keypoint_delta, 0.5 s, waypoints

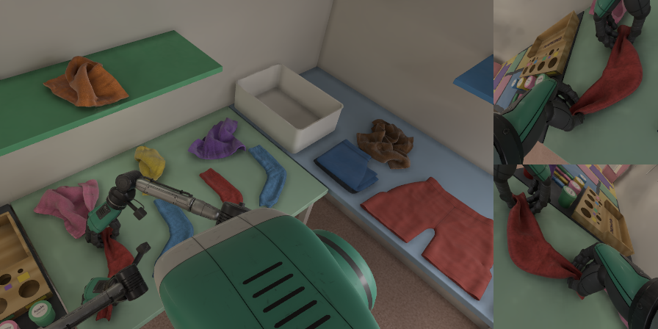R -334 1000 602, -1 100 -1, -80 -1 -60, 22, tips 16 30 124, 21 67 125, 4 67 125, -13 63 122, -28 65 109. L -286 1000 416, 0 100 0, 98 0 -22, 23, tips 15 -29 124, 21 -67 125, 4 -68 125, -12 -64 122, -28 -66 109. Base. Camera 1015, 6 72 69, 100 -9 0

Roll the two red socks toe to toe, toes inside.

R501501501488500491512501508t501510498i500494499m500496499r500498500l500498500 L499501500485499504517499497t501488497i500507499m500503499r500502500l500501500 B500500500
